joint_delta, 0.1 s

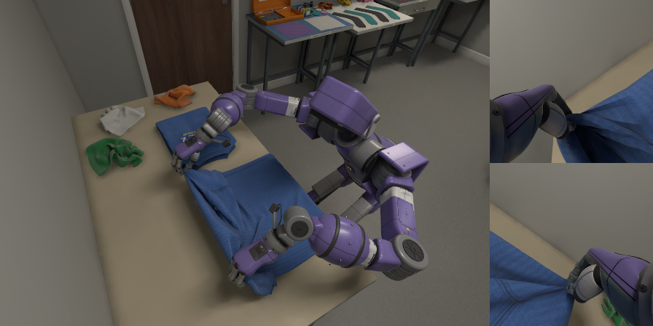R joints 135 46 -79 93 -123 69 -131, 698 -198 938, 26 0 -97, 97 1 26, 0, tips 15 46 121, 19 58 125, 5 59 126, -13 53 122. L joints 133 49 -76 93 57 -69 46, 697 225 938, 26 1 -97, -97 0 -26, 0, tips 14 -46 121, 16 -61 126, 3 -57 124, -13 -53 122. Torso joints 221. Base. Camera 843 491 1697, -34 -59 -73, -88 48 2

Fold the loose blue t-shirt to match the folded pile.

R500500500499500500499500t504526486i500479490m500487494r500500500 L500500500499500500500500t505473484i504524490m501508496r500499500 B514500500
